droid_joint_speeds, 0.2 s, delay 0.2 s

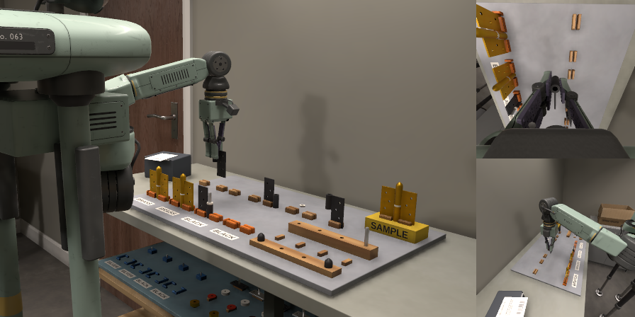R joints -66 107 75 87 74 105 70, 725 177 146, 1 1 -100, 99 -10 1, 14. Torso joints 619. Base. Camera -294 -798 425, 74 64 -21, 66 -75 2

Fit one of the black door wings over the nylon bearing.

[-0.20, 0.07, -0.26, 0.63, -0.30, -0.02, -0.53, 1.00, 0.000, 0.000, 0.000, 0.00]
